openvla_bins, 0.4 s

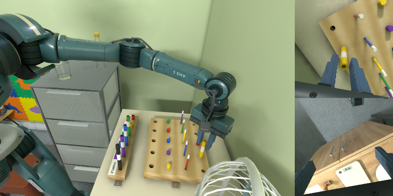R -317 180 27, -2 84 54, 38 -50 78, 110. L 185 145 545, -2 84 54, -70 -40 60, 22. Base. Camera 483, 2 -84 -54

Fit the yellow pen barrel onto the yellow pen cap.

128 128 128 128 128 128 255 128 131 130 127 128 128 51 128 128 128
